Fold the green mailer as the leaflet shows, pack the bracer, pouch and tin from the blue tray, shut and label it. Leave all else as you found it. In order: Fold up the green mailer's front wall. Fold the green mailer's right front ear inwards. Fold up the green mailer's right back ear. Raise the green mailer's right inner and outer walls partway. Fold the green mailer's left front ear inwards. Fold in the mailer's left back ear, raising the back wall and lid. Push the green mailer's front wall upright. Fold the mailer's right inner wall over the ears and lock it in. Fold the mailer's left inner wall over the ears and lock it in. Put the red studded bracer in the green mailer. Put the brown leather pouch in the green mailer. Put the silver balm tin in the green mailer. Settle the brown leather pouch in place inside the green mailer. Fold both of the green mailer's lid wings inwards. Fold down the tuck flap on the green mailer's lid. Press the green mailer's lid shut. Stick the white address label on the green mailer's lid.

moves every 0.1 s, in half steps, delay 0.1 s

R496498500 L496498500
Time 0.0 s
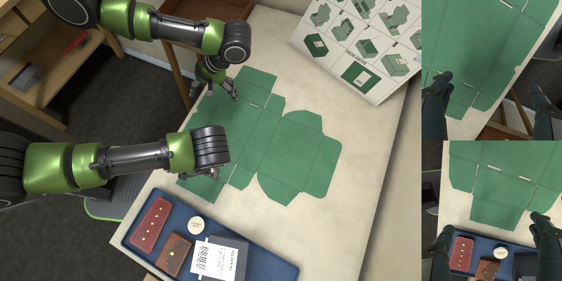C568 R478654287500600500599500490126t500425646i512574647m488574647e415570269 L494654353500600500401500510126t500575645i512426647m488426647e431567360

hold
hold
hold
L496496500
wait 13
R505490507500494496500t500501500i500499500m500499500 L506490497500498496500
R552454544507468473500t500509500i500491500m500491500 L552456484502484478500
R599414589512438449500t500512500i500488500m500488500 L602414469504468460500
R615384625513414433500t500511500i500489500m500489500 L630382456504454448500
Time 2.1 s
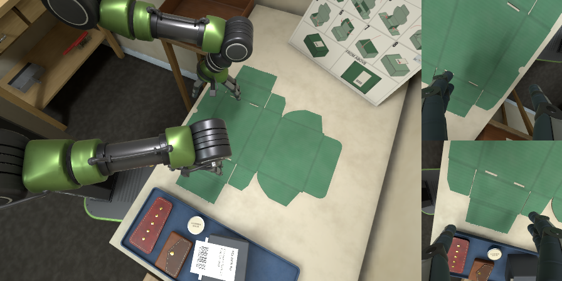C568 R483650291508600502600492500121t500430646i512568647m488568647e415570270 L499650352506600501400506505126t500575645i512426647m488426647e431567359

R599374642510402431500t500510499i500490499m500490499 L626370451500446446500
R565376644503396436500t500511500i500489500m500489500 L606370449496442449500
R531384640497394439500t500511500i500489500m500489500 L582374447489442453500
R492404628488394446500t500512500i500488500m500488500 L554388448484442460500
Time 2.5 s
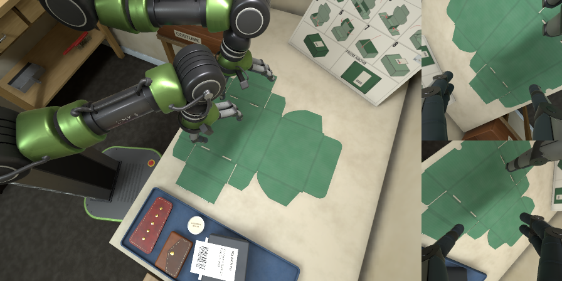C568 R501629316539590522574456550093t500444646i512554647m488554647e412570279 L521629344535593508410536475126t500575645i512426647m488426647e431566357

R496498498500500500500t500511497i500489496m500489496 L496498498500500500500
Rt500511492i500495488m500489492
Rt500512486i500492485m500491485 Lt500502499
Rt500511488i500493490m500492489
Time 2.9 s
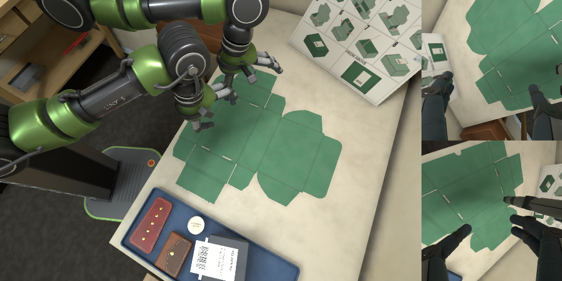C568 R501626320542587526566452558062t500458641i512536640m488539641e409572281 L523625342539592508413539470126t500575646i512426647m488426647e431566356

Rt500503499i500501501m500499499
Rt500503499i500500499m500499500
Rt500509497i500494497m500494498 L492496501
Rt500503494i500497495m500497495
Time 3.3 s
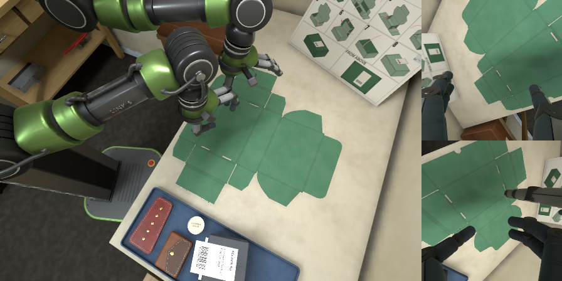C568 R501627318541588524568453556050t500466634i512533634m488533635e410571281 L523626343538592509412538471126t500575645i512426647m488426647e431566356

Rt500499500i500501500m500501500
Rt500498498i500501499m500500498
R489498489498490498500t500499499m500500499 L490498501500494498500
R460496461491458489500i500500499 L457494507495476493500
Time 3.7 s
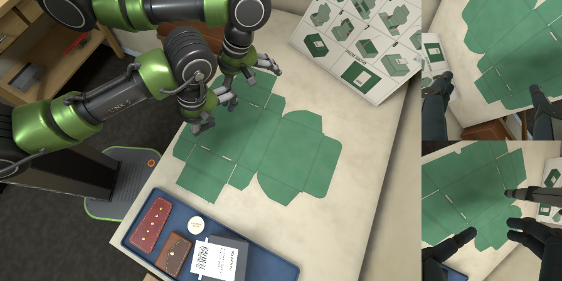C568 R501627318541588524568453557045t500468631i512530631m488531632e410571281 L523626343538592509412538470126t500575645i512426647m488426647e431566356

R425494433482426482500 L418490511491458489500
R399492412472402477500 L392484512487446489500
R385490409466392478500 L382482509483442490500
R379492414460390480500 L383484499479440494500
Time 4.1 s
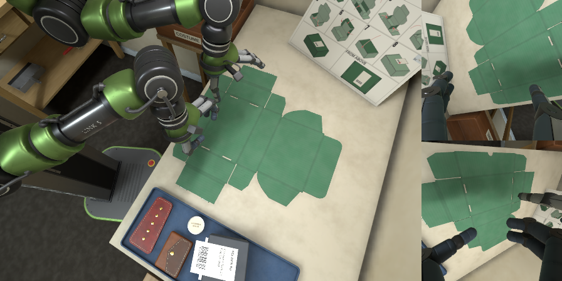C568 R490626308537587532532455583045t500468630i512530631m488530631e397581274 L510624345540591513424541449126t500575645i512426647m488426647e418577358

R375496430454390481500 L389488484476440497500
R372498456448394482500 L401492463476440501500
R369498482441396484500 L412494444474442503500
R367498505437402483500 L423494429471446507500
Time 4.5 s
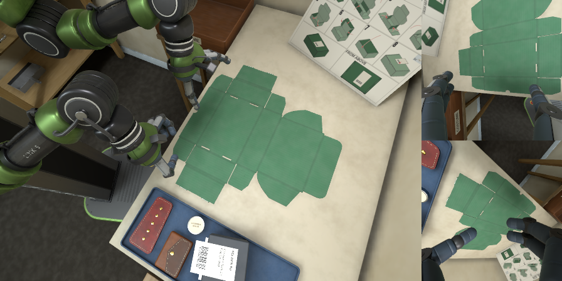C568 R468625297527592528469480593045t500468630i512531631m488530631e374591265 L492622342537592514449533421126t500575645i512426647m488426647e400587361

R369498522435408483500 L430494422469450509500
R374498530435418483500 L439494419468454513500
R381500535437426483500 L446496422468456515500
R392500534439434485500 L454498428470462515500
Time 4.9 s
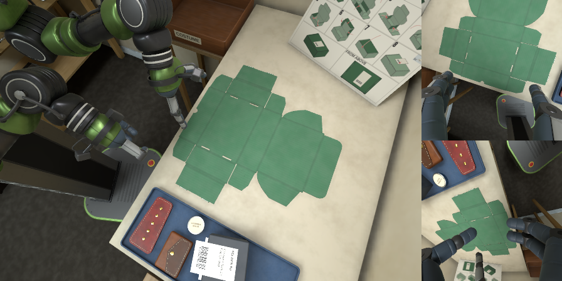C568 R446625300527596506425517564045t500468630i512531631m488530631e354594257 L480622328528596508474515405126t500576645i512426647m488426647e390590361

R410502530447446486500 L462498440474468515500
R443500520467466490500 L476498461483480510500
R473500509
R492500503496496500500
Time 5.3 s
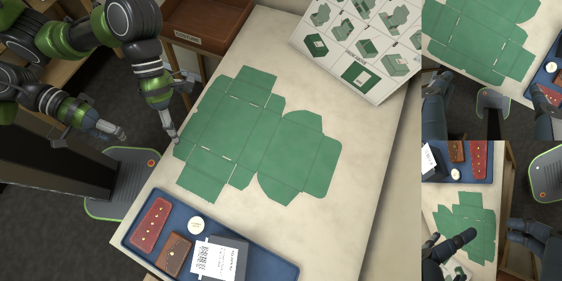C568 R432625305535593488413538532045t500468630i512531631m488530631e347593249 L474621319520598499491501400126t500576645i512426647m488426647e386591360

hold
hold
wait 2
R496498500 L496498500
L494498499
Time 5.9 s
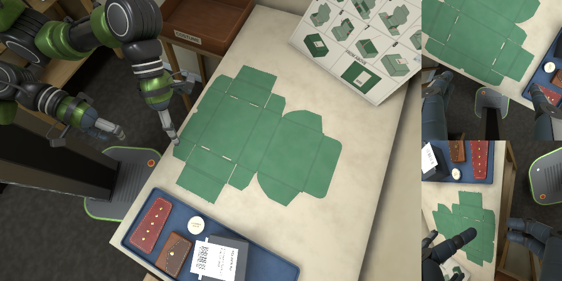C568 R432625305535593487413538532045t500468630i512531631m488530631e347593248 L474621318520598498491500400126t500576645i512426647m488426647e385591360

R496498502
L496498502
hold
hold
hold
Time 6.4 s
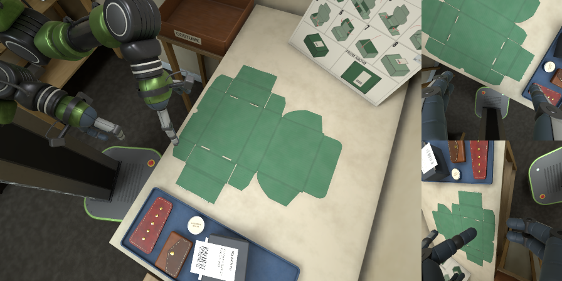C568 R432625305535593487413538532045t500468630i512531631m488530631e347593248 L474621318520598498491500400126t500576645i512426647m488426647e385592360

hold
B501503498
B504510493
R498500500 B509520486
B513530480
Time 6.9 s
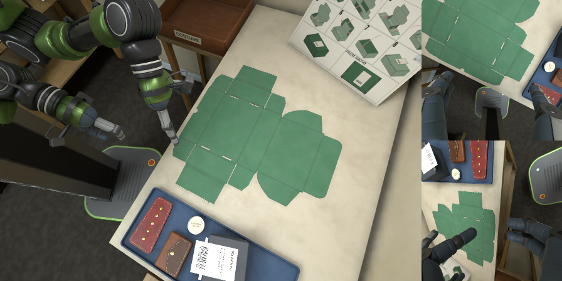C568 R432625305535593487413538532045t500468630i512531631m488530631e348593250 L474621318520598498490500401126t500576645i512426647m488426647e386592362

B517539475
R503500510 B521546470
B524552466
B526556462
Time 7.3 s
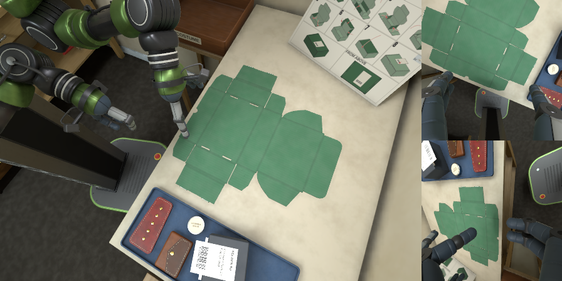C568 R440625314534593485416538539045t500468630i512531631m488530631e352593264 L483621324520598497483500401126t500576645i512426647m488426647e398592373

B527559459
B528561458
B529562458
B529560459
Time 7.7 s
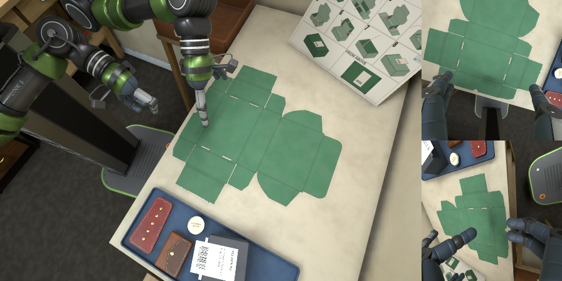C568 R454625325532593481421537548045t500468630i512531631m488530631e360593286 L498621330519598494471500404126t500576645i512426647m488426647e420592389

B527558461
B524554463
B522549467
B519542471
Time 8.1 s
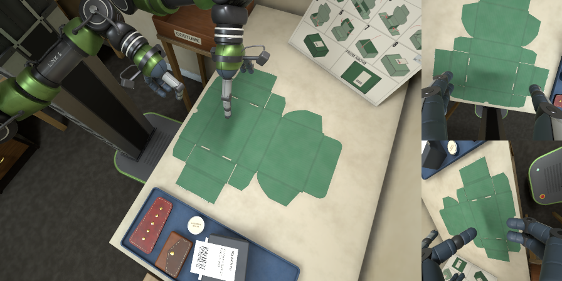C568 R470625336529593477427537557045t500468630i512531631m488530631e372593308 L515622335518598492460500408126t500576645i512426647m488426647e443592402

B515535477
L494498495 B511526482
B507516489
B503507495
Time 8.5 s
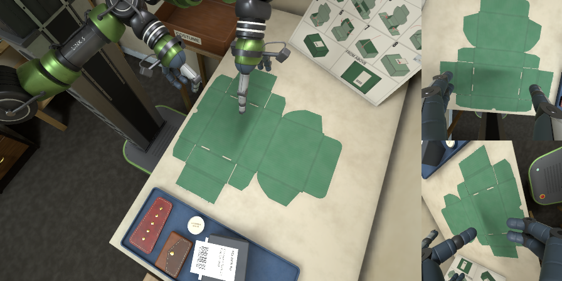C568 R480625341528593475432537563045t500468630i512531631m488530631e380593320 L524621337517598491453500412126t500576645i512426647m488426647e458592409

hold
hold
hold
hold
